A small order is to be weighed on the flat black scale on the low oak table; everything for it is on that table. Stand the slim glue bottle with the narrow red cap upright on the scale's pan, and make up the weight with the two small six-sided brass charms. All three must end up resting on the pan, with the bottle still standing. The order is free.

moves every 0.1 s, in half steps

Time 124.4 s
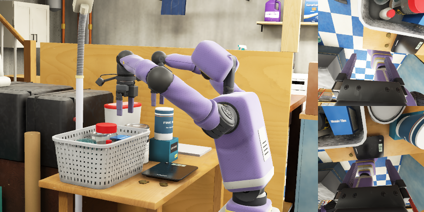C508 R500565728500600500541500591068e555527739 L473563653500600500541500591068e504528608

R503500499 L503500499500500500481
R509500504 L506506502
R521498513 L510518508501498503500
R536498528 L518538520502496505500
R552500541 L525560529502494505500
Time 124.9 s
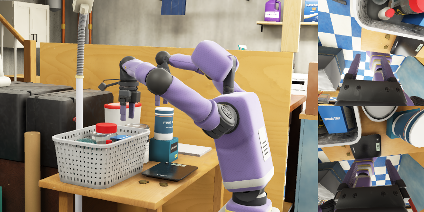C508 R506565732500600500541500591068e559527742 L475570656498600500540501592049e504529607

R563500547 L529574535502494505500
R566498551 L534584540504494506500e484514517
R566498551 L534586540503492508500
R566500551 L534586540503492508500
R554500542 L534586540504494506500
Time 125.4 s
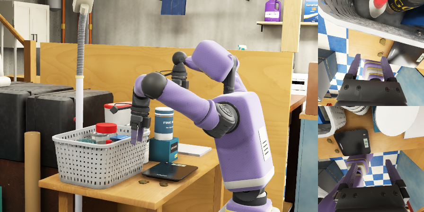C508 R523565746499600500541500591068e576532751 L484594668491600502533501594049e500533612

R539498527 L534586540506494507500
R521498513e511500500 L534588540505492509500e482522560
R507498503 L534588540503492508500e482528566
R503498499 L524584536504494506500e478554560
L511580531505496504500
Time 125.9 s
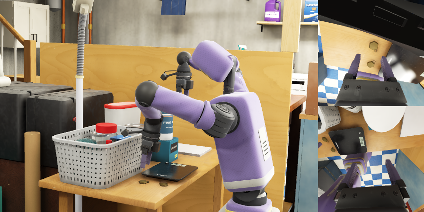C508 R526565749500600500541500591068e580534753 L491618678484599504527501596049e494541627

L502566520503496503500
L494542509
Re494500500 L493520501e493530501
L496508498e494524493
L499504497e497516501
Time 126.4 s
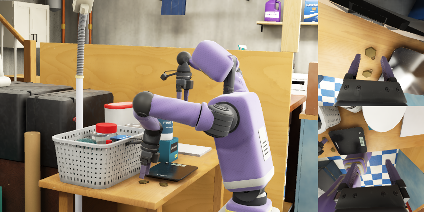C508 R526565749500600500541500591068e580534753 L490626681483599504526500597049e492550631

Le498508499
hold
hold
hold
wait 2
R504496495 L503498497
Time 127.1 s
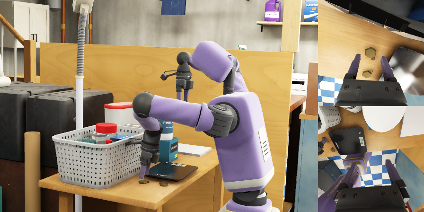C508 R526565749500600500541500591068e580534753 L490627681483599504526500597049e492551630

hold
R502498496 L502498496
hold
hold
L498506499
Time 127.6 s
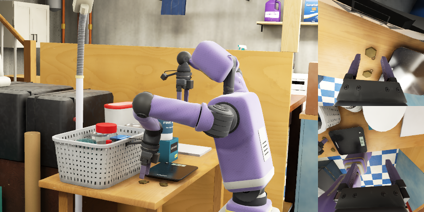C508 R526565749500600500541500591068e580534752 L490627680483598504526500597049e492551630

L496514500
L494520500
L494522498
L496518498
L498512499
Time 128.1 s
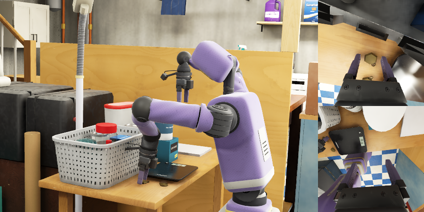C508 R526565749500600500541500591068e580534753 L488632681483599504526500597049e491554632

L501506498
hold
hold
L502500496500500500497
hold
hold
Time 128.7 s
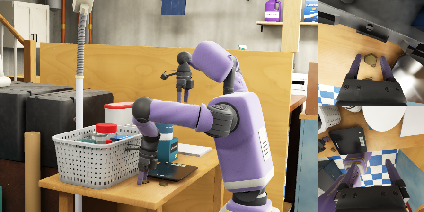C508 R527565749500600500541500591068e580534753 L488632681483598504526500597046e491555632

L501500498500500500497
hold
L501500498502500501497
hold
L501500498500500500497
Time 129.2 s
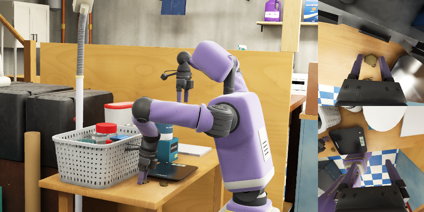C508 R526565749500600500541500591068e580534752 L488632681483598505526500597040e491555631

hold
L503500499500500500497
hold
L501500498502502501497
L501500498
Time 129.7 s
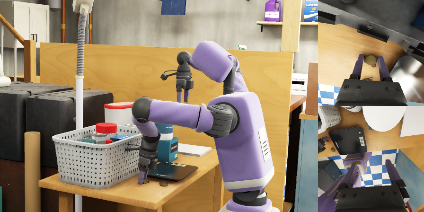C508 R526565749500600500541500591068e580534753 L488632681483598505526500596035e491555631

L501500498500500500497
L501498498
L501490498
L503478499
L503458499500500500497
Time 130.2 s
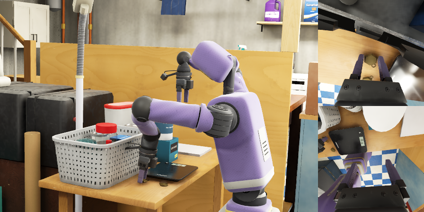C508 R526565749500600500541500591068e580534752 L488630681483598505526500596034e491554631

L502446496
L502456496
L503472499e504482500
L501486498
hold
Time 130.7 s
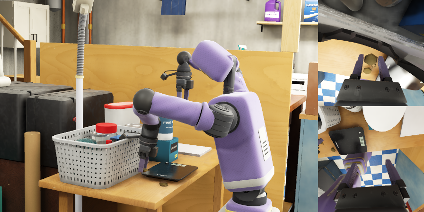C508 R526565749500600500541500591068e580534753 L488621681483598504526500596034e492548629

hold
hold
L512498507502504501500
L527498519502510501500
L545496538500516500500
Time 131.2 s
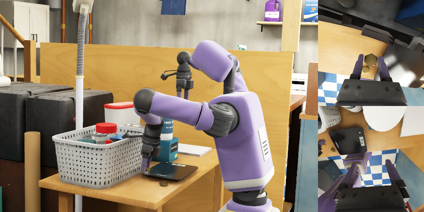C508 R526565749500600500541500591068e580534753 L492621684483598506531500595034e493548631

L562496553500524500500
L573496564500528500500
L578496568500530500500e522504578
L581496567500532500500e529502577
L581496567503530499500e534508574
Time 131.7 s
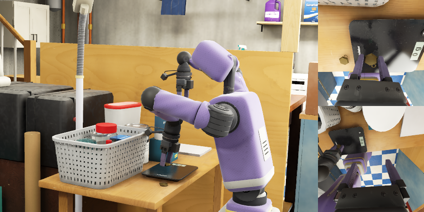C508 R527565749500600500541500591068e580533753 L512620703485598509556501583034e498548650

L579500567503530499500
L569506558503528499500
L544524535501516498500
L517536511500506500500
L504532502502502501500
